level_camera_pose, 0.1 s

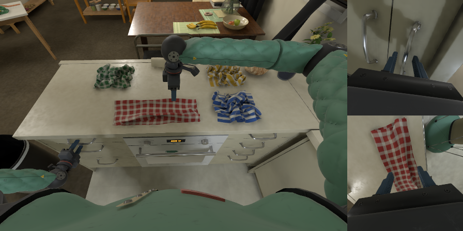R 1 477 461, 0 100 0, 0 0 -100, 64. L -558 783 335, -3 31 95, -1 -95 31, 40. Base. Head 0 55. Camera 1583, 0 82 57, 100 0 0
R500619365500600500500500400064 L361696334497531595499405531040 B500500500 E500500

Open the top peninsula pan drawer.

L361696334497531595499405531001
